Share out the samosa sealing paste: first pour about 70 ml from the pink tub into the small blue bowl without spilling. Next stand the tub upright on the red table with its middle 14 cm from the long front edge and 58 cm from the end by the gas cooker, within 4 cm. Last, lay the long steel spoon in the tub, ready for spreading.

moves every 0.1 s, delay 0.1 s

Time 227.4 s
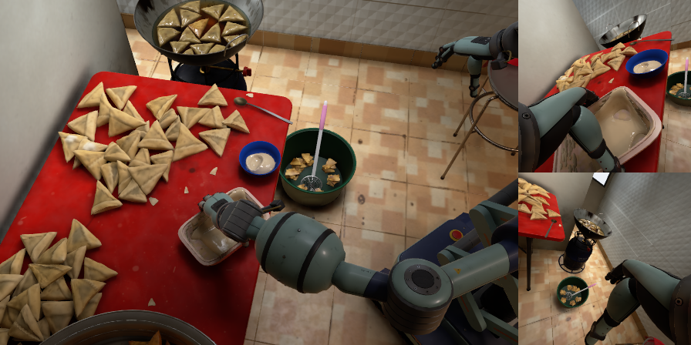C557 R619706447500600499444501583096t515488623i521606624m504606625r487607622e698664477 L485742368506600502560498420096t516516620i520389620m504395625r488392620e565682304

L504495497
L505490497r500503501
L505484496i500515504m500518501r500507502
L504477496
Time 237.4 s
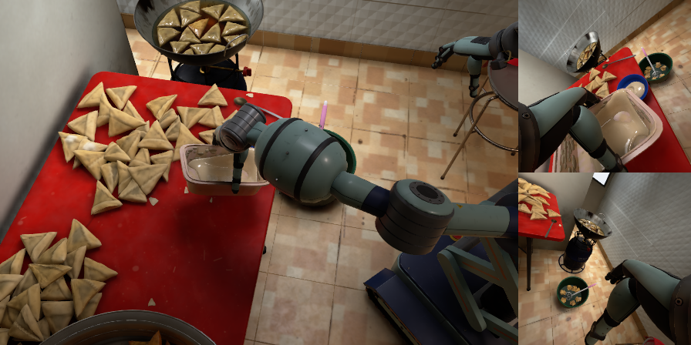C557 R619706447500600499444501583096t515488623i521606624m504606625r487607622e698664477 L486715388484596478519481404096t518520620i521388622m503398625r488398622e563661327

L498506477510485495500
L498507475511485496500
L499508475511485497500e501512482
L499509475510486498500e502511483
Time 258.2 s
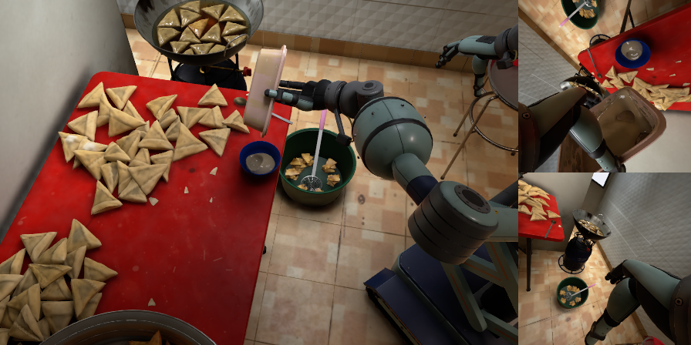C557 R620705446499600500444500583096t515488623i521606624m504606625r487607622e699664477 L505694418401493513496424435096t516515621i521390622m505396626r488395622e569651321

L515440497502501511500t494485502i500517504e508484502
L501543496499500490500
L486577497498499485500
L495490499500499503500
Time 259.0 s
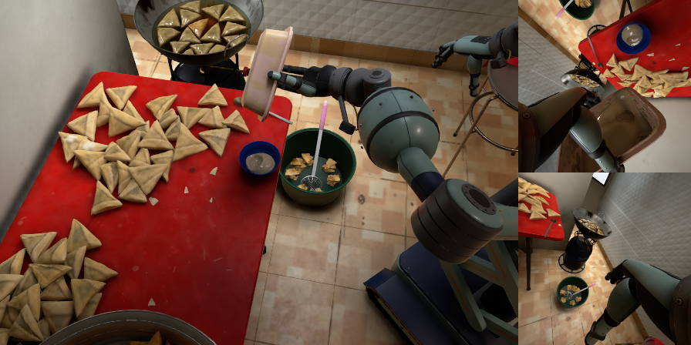C557 R620705447500600499444500583096t515488623i521606624m504606625r487607622e698663477 L508679419402484514503426433096t515514621i521391621m505396627r488395622e571648318

L504444499501500512500e509483501
L516425498e511480499
L506517495500500495500e493505517
L485599498497499480500e478527531
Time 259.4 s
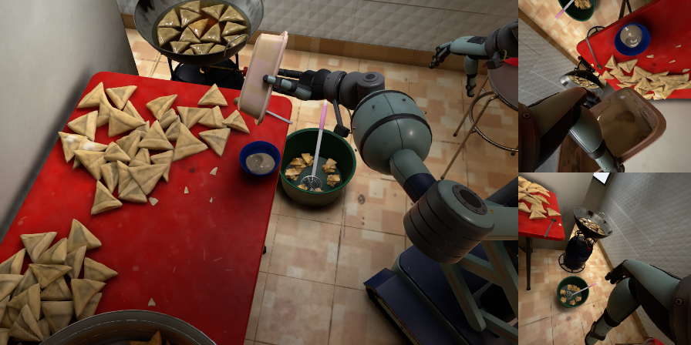C557 R619706448500600499444501583096t515488623i521606624m504606625r487607622e698663477 L507677419403481514505425433096t515514621i521391621m505396627r488395622e572647318

L480585500497499484500t497486503e482522527
R497502502 L493532500e493507517
L506496498
hold
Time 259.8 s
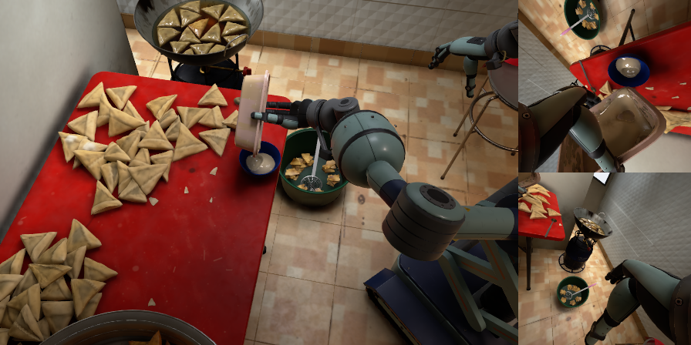C557 R618707448501600499444502583096t515488623i521606624m504606625r487607622e698664477 L501707419401501513491424436096t515515621i521391621m505396627r488395622e566655323

hold
hold
hold
hold
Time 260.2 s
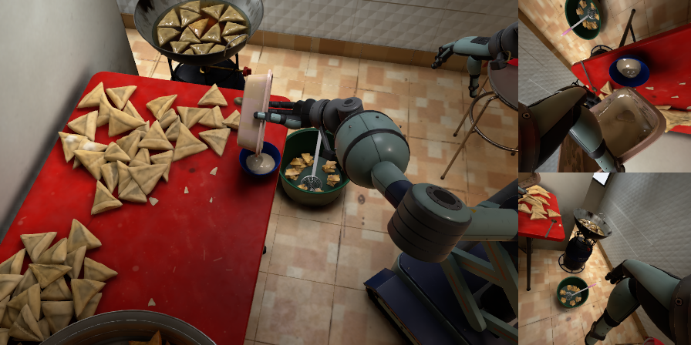C557 R618706447500600499444501583096t515488623i521606624m504606625r487607622e698664477 L502706419401501513491424436096t515515621i521391621m505396627r488395622e566655323

hold
hold
hold
hold
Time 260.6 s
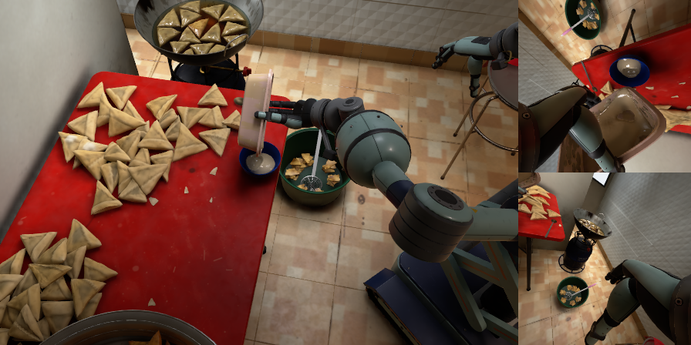C557 R619706447500600499444501583096t515488623i521606624m504606625r487607622e698664477 L503706419401500513491424436096t515515621i521391621m505396627r488395622e566655322

hold
hold
hold
hold
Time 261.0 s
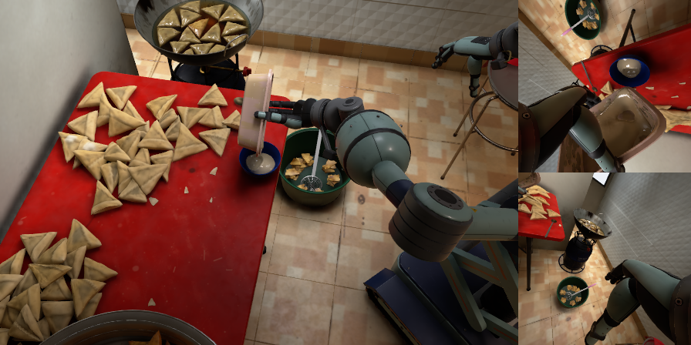C557 R619706447500600499444501583096t515488623i521606624m504606625r487607622e698664477 L503706419401500513491424436096t515515621i521391621m505396627r488395622e566655322

hold
hold
hold
Lt498485503m499510500r500509502
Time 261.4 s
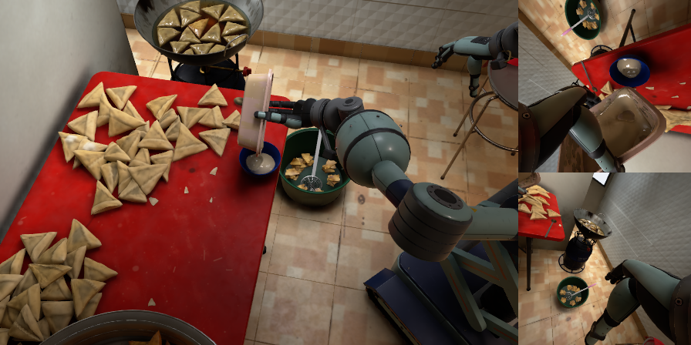C557 R619706447500600499444501583096t515488623i521606624m504606625r487607622e698664477 L503706419401500513491424436096t515515621i521391621m505396627r488395622e566655322

hold
L501498498500500501500
L503497497501500504500
L510458497502500512500
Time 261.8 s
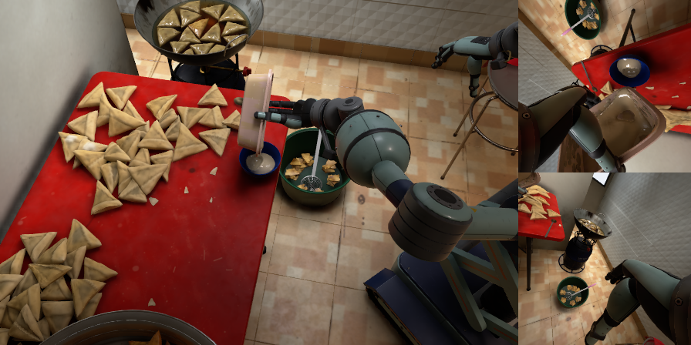C557 R619706447500600499444501583096t515488623i521606624m504606625r487607622e698664477 L503706419401500513491424436096t516515621i521391621m504396626r488395622e566655322

L518404496503500522500
L517408496503500519500
L502504497500500499500
L485586500497499482500e480523527
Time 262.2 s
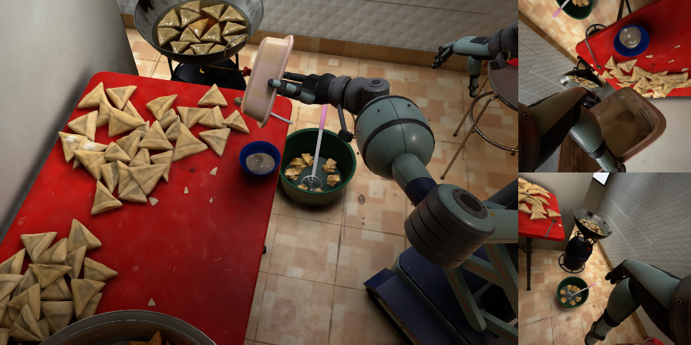C557 R619706447500600499444501583096t515488623i521606624m504606625r487607622e698664477 L508678418404477514508426433096t517515621i521391621m504396626r488395622e571648317

L490537498499499493500t495485503m501510501
L510430497503500515500
L516430496503501514500
L501532497499500493500
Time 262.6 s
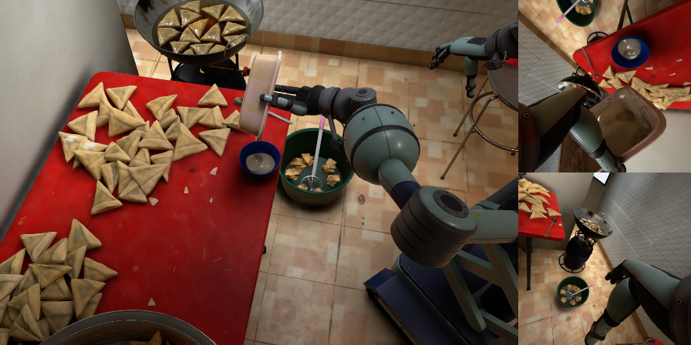C557 R618707448501600499444501583096t515488623i521606624m504606625r487607622e698664477 L505684419403481513505426433096t517515621i521391621m504396626r488395622e570651318

L484587499497499482500
L492508499499499499500
L513416497502500518500e513477498
L515453495502500509500
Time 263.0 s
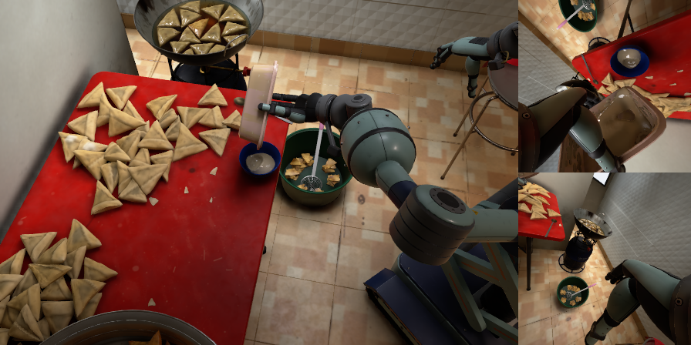C557 R617707448501600499444501583096t515488623i521606624m504606625r487607622e698664477 L503695419402488513500424434096t516515621i521391621m505396626r488395622e568652320

L495562497498500486500
L483573499497500485500
L499474499501500506500
L517414497503500518500
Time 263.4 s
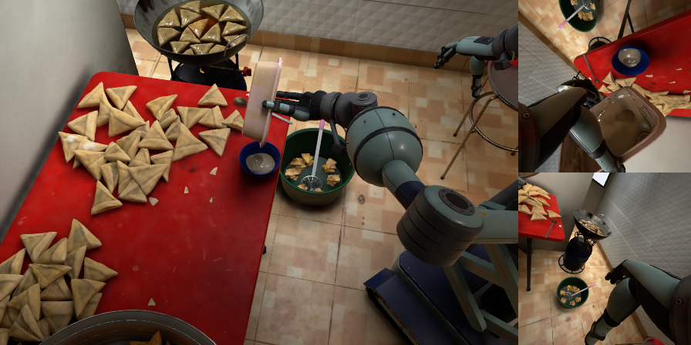C557 R618706447500600499444501583096t515488623i521606624m504606625r487607622e698664477 L504698418401491513498424435096t516515621i521391621m505396626r488395622e568654321

L511484495501500502500e499496512
L488581498497500483500e481522527
L485551499498499490500t500475504i500518506m500511500r500504501e488512519
L505442499502500513500e509482502
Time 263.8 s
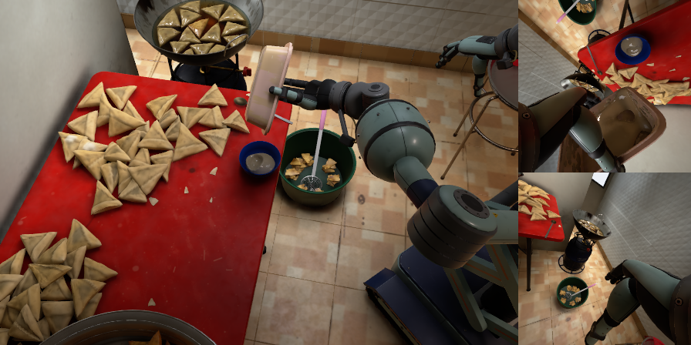C557 R620705446499600500444500583096t515488623i521606624m504606625r487607622e698664477 L506693418402488514500425434096t516515621i521391621m504396626r488395622e568653320

L518424497
L506519495499500495500
L485587498497499482500
L489520499499499497500t498474504i499523507m500513500r500505501
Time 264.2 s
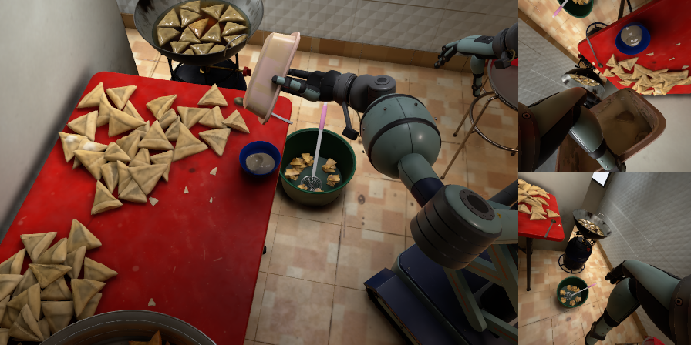C557 R621705447499600500444500583096t515488623i521606624m504606625r487607622e698663477 L509683418403482514504426433096t518513621i521388621m504395626r488394621e570650318

L511421499502500517500e513478498
L516445496502500510500
L498550495499500488500
L483578498497500484500
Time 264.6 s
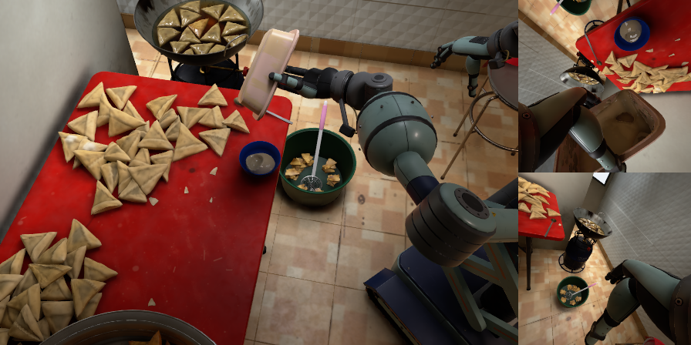C557 R620705447500600499444501583096t515488623i521606624m504606625r487607622e698664477 L509677419404477514508426433096t518513621i521387621m503395626r487394621e571649317

R493504502 L496486500500500504500
L516415498503500518500
L513474495501500504500
L491575496498499484500e482521526
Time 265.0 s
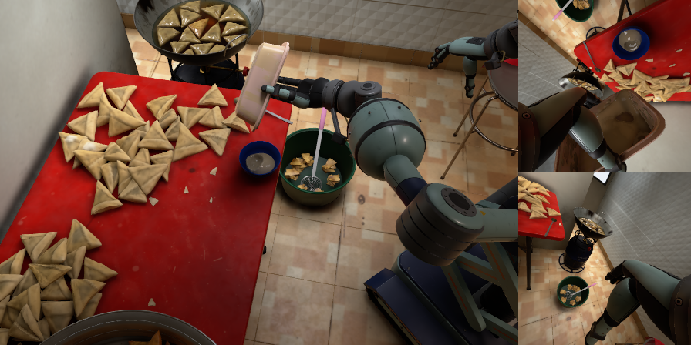C557 R618707448501600499444501583096t515488623i521606624m504606625r487607622e698664477 L507680419403478514507426433096t518513622i521387621m503394626r487394621e571649317

L484558499498499489500t498472503i500525507m501515500e486516520
L502453499501500511500e507486502
L517420498503501516500
L508507495500500497500t496467505i500532508m501522500r500503501
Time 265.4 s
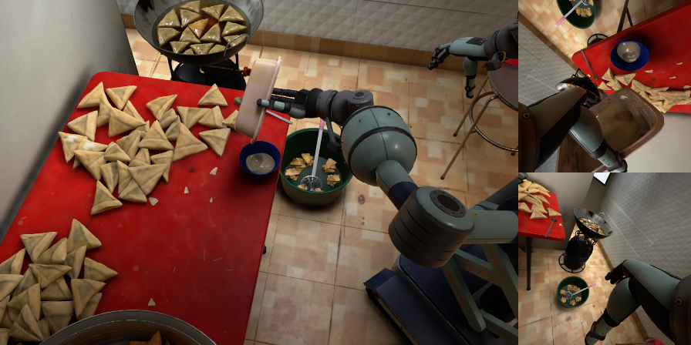C557 R617707448501600499444502583096t515488623i521606624m504606625r487607622e698664477 L504688419402483514504425434096t520512623i521385620m503393625r487392621e569651318

L487585497497499482500
L488530499499499495500
L509427499502500516500t498462506r500506502e511479499
L516437497502501512500
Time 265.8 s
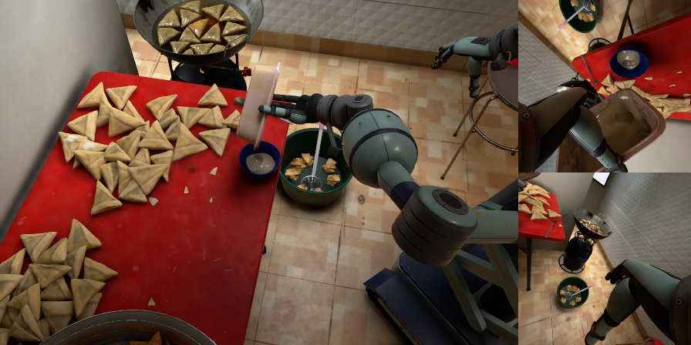C557 R617707447501600499444501583096t515488623i521606624m504606625r487607622e698664477 L503697418401490513499424435096t518518621i521389622m504395625r487393621e568653320

L501540495499500490500
L484583497497499483500
L494497499500499502500
L514416499503500518500
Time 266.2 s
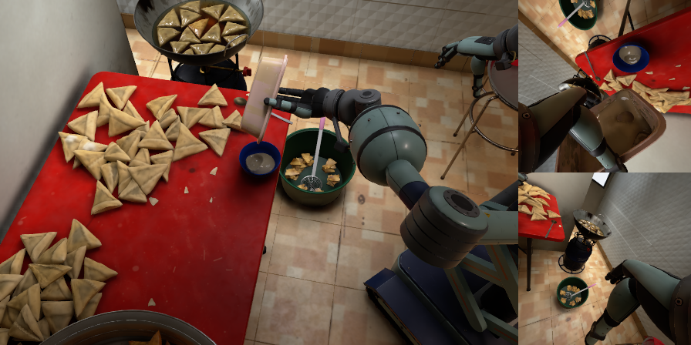C557 R619706447500600500444500583096t515488623i521606624m504606625r487607622e698664477 L505697418401491513498424435096t518518621i521390622m504396625r487395622e568653321

L514463496502500507500e503491507
L493568496498500485500e483520524
L484566498498500487500
L501463499501500509500
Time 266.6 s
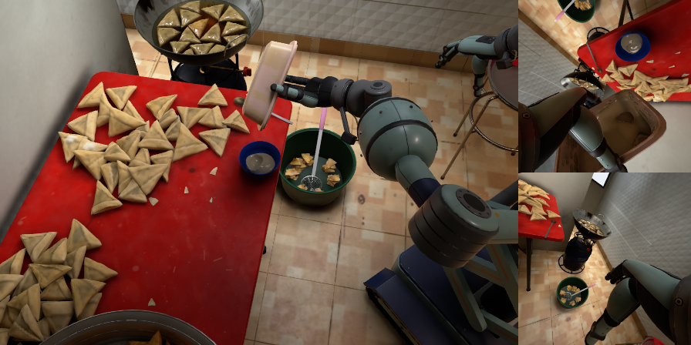C557 R621705446499600500444500583096t515488623i521606624m504606625r487607622e698664477 L507691418402487513501425434096t518519621i521390622m503396625r487395622e568653320

L517417498502500517500
L509495496500500499500
L488583497498500482500
L487541498499499493500e491510517
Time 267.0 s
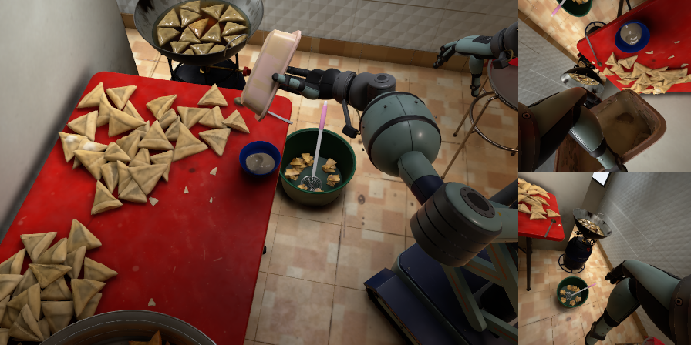C557 R621705447499600499444500583096t515488623i521606624m504606625r487607622e698663477 L509681418403480514506426433096t518519621i521390622m503396625r487395622e570649318

L507434498502500515500e511481500
L517429497502500514500e510480502
L503529496499500492500e491507519
L485586498497499482500
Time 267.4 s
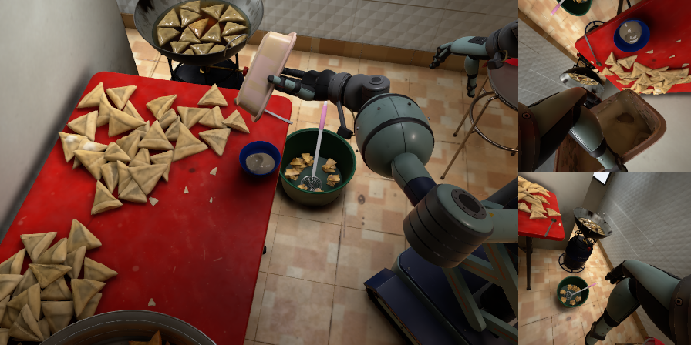C557 R619706447500600499444501583096t515488623i521606624m504606625r487607622e698664477 L508677419404476514508427433096t518519621i521390622m503396625r487395622e571649317

L491510499500499499500
L512417498502500518500
L515453496502501509500
L496560496498500486500e484518523
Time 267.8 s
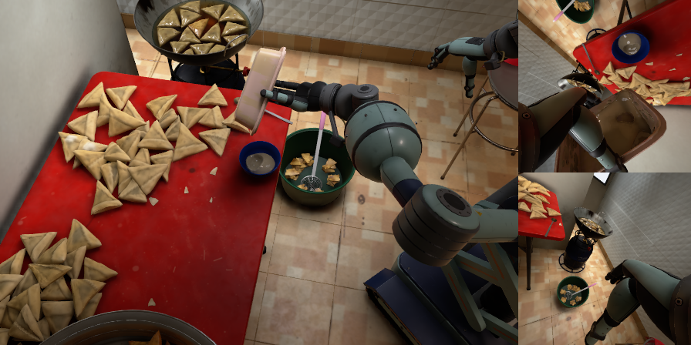C557 R618707448501600499444502583096t515488623i521606624m504606625r487607622e698664477 L506682419403479513507426434096t518519621i521390622m503396625r487395622e571649318

L478605499496499478500e478527530
L484563501
L500514500
hold
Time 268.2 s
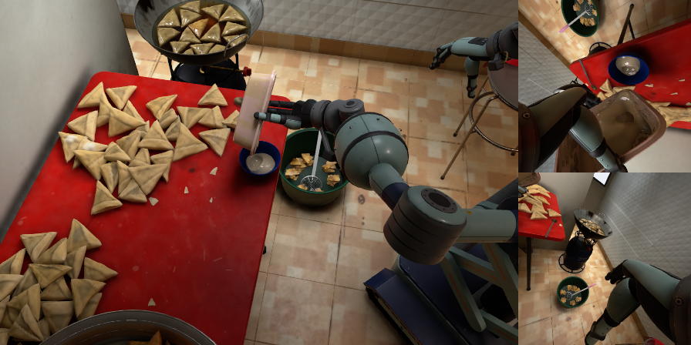C557 R617707448501600499444501583096t515488623i521606624m504606625r487607622e698664477 L502707419401497513494424436096t518519621i521390622m503396625r487395622e566656322

hold
L498502497500500499500
L498502500
hold
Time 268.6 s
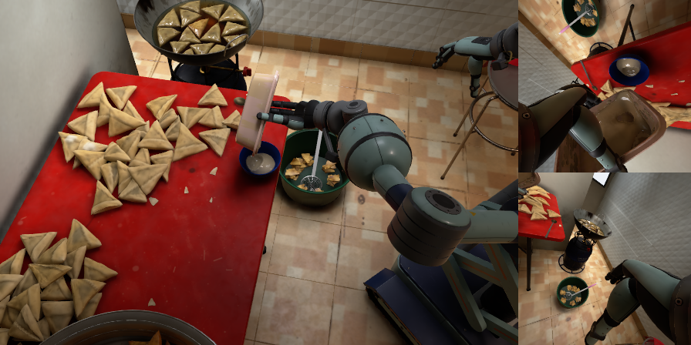C557 R619706447500600499444501583096t515488623i521606624m504606625r487607622e698664477 L503706418401497513493424435096t518519621i521390622m503396625r487395622e566656322

hold
hold
hold
hold
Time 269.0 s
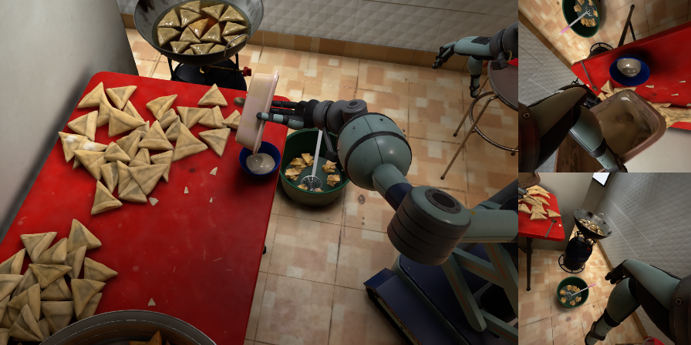C557 R619706447500600499444501583096t515488623i521606624m504606625r487607622e698664477 L503706418401497513493424435096t518519621i521390622m503396625r487395622e566656322

hold
hold
hold
hold
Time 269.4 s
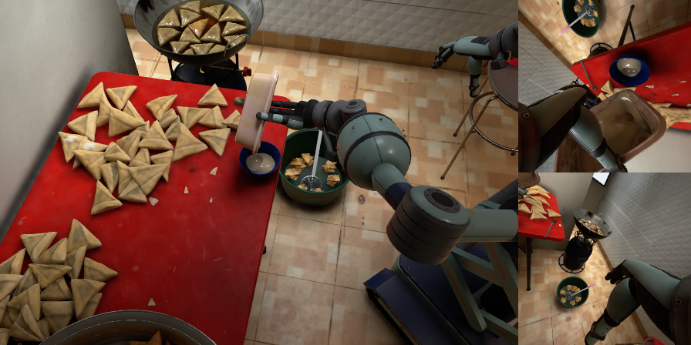C557 R619706447500600499444501583096t515488623i521606624m504606625r487607622e698664477 L503706419401497514493424435096t518519621i521390622m503396625r487395622e566656322

hold
hold
L499498498500499498500
L498497498500498496500
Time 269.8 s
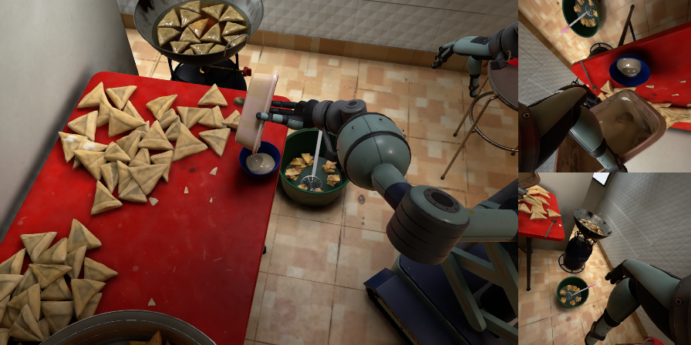C557 R619706447500600499444501583096t515488623i521606624m504606625r487607622e698664477 L503706419401497514493424435096t518519621i521390622m503396625r487395622e566656322

L496496499499497493500
L494495499498495490500
L491494500498494487500
L490494500498493484500
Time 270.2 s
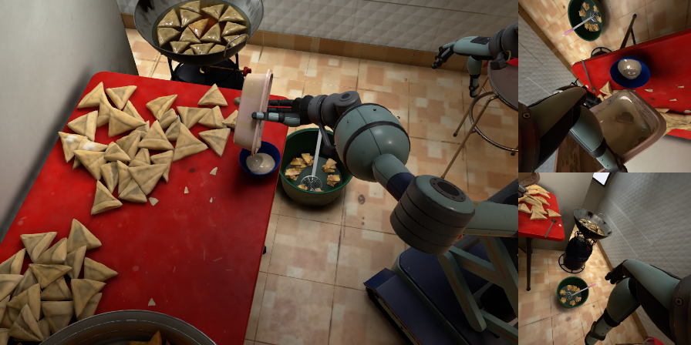C557 R619706447500600499444501583096t515488623i521606624m504606625r487607622e698664477 L501706419401507509489424436096t518519621i521390622m503396625r487395622e567652325

L488494500499493483500
L488495499499493483500
L488498498500494483500
L489499497500493483500
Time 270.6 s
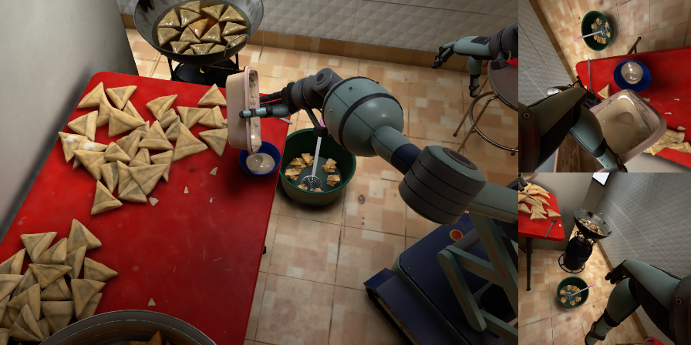C557 R619706447500600499444501583096t515488623i521606624m504606625r487607622e698664477 L496705419405531499477427436096t518519621i521390622m503396625r487395622e570645333

L490500493501491484500
L493500491502490485500
L495500488503488487500
L497500486504487488500
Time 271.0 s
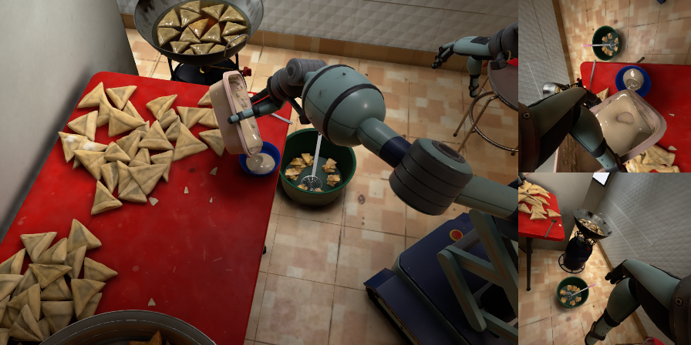C557 R619706447500600499444501583096t515488623i521606624m504606625r487607622e698664477 L492706417416553489468434432096t518519621i521390622m503396625r487395622e568649338

L497500486504486488500
L496500485504486487500
L496500485503486488500
L496500485503486488500
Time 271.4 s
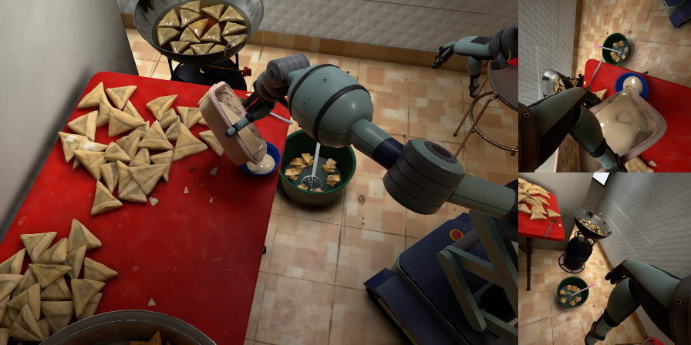C557 R619706447500600499444501583096t515488623i521606624m504606625r487607622e698664477 L490707411431568477471444422096t518519621i521390622m503396625r487395622e566651340

L497500485504486488500
L497500484504486488500
L497501483505486489500
L496502483506486490500
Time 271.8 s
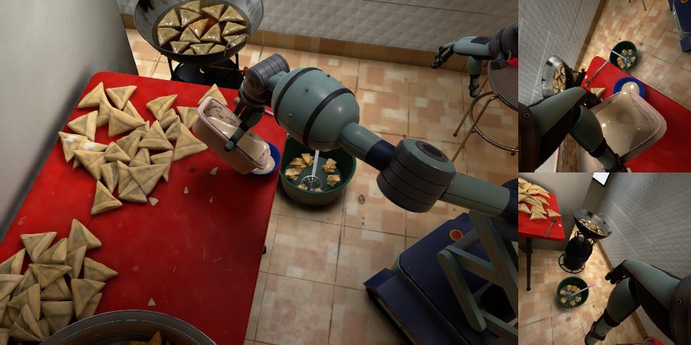C557 R619706447500600499444501583096t515488623i521606624m504606625r487607622e698664477 L489708405450581469478454414096t518519621i521390622m503396625r487395622e565654342

L496502481507485491500
L496503481507485492500
L497503480508485493500
L497503481509485493500
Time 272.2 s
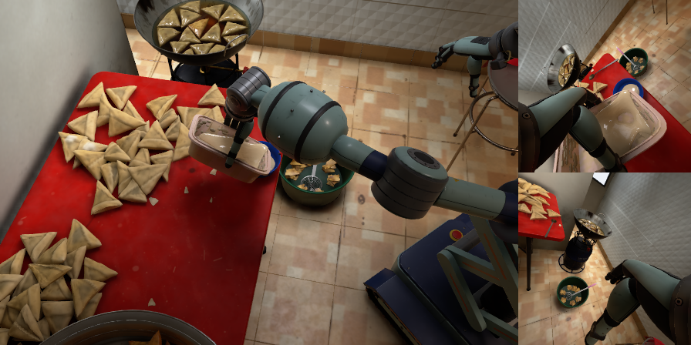C557 R619706447500600499444501583096t515488623i521606624m504606625r487607622e698664477 L487710398469590469492465407096t518519621i521390622m503396625r487395622e563658341

L496503480509485492500
L496504480508485492500
L497504480508485493500
L498504480509485493500
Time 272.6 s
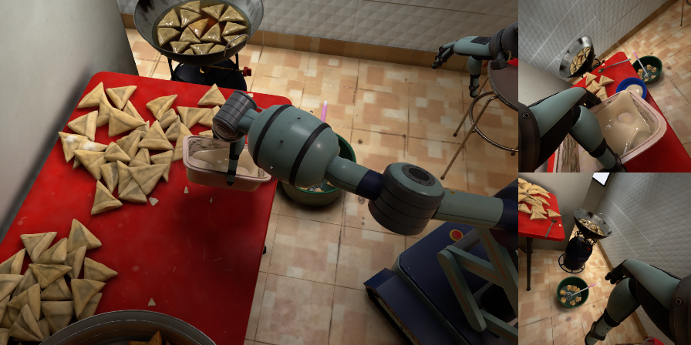C557 R619706447500600499444501583096t515488623i521606624m504606625r487607622e698664477 L485712391486596475510477403096t518519621i521390622m503396625r487395622e562662336

L498505478509485493500
L498506477510485494500
L498507476510485496500
L499508475510485497500
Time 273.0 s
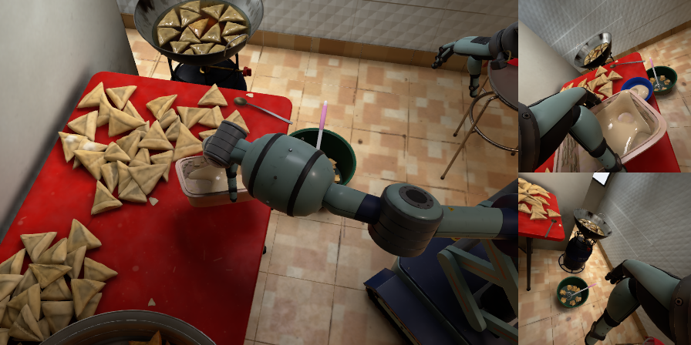C557 R619706447500600499444501583096t515488623i521606624m504606625r487607622e698664477 L483715383500599487529488405096t518519621i521390622m503396625r487395622e561666327

L499509474511485497500
L500510474511485497500
L501512477509487497500
L502515482507491498500
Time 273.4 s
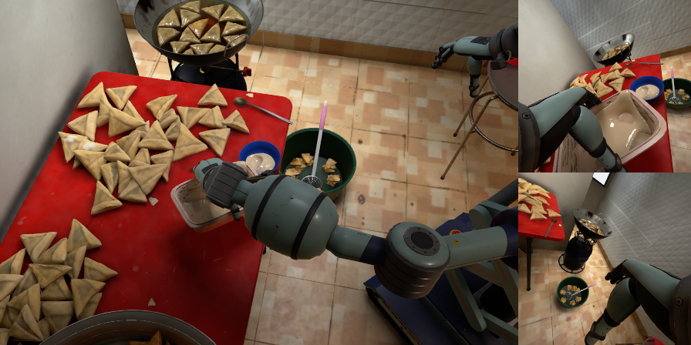C557 R619706447500600499444501583096t515488623i521606624m504606625r487607622e698664477 L482720374506600503549500413096t518519621i521390622m503396625r487395622e563673313

L502518488505494499500
L503521493
L503521496501499500500
L504517497
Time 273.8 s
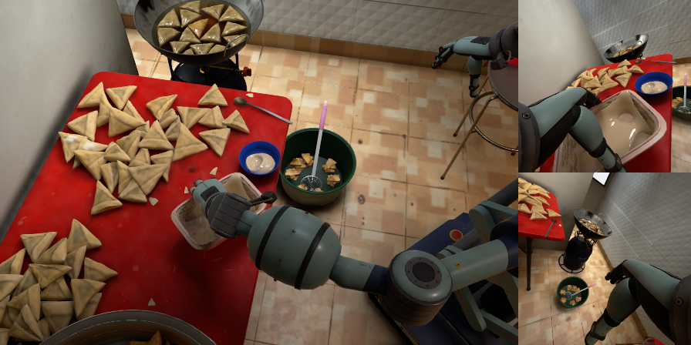C557 R619706447500600499444501583096t515488623i521606624m504606625r487607622e698664477 L481729369507599511558505419096t518519621i521390622m503396625r487395622e564680306

L504511498
L504506498
hold
hold
